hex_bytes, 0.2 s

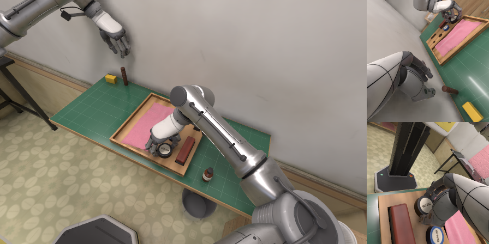R -19 533 293, 1 100 0, -93 1 -36, 46, tips 13 18 134, 26 81 135, 6 80 135, -11 47 60. L -240 396 675, 8 98 17, -91 0 41, 26, tips 15 -29 134, 26 -72 136, 7 -72 135, -11 -44 71. Base. Camera 574, 7 78 62, 100 -9 0

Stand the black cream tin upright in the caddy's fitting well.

7FE8007FB800800800ADE7F373782280E86B812802860815800800800800800800800800800BEE800800800800800800800800800800800800800800800
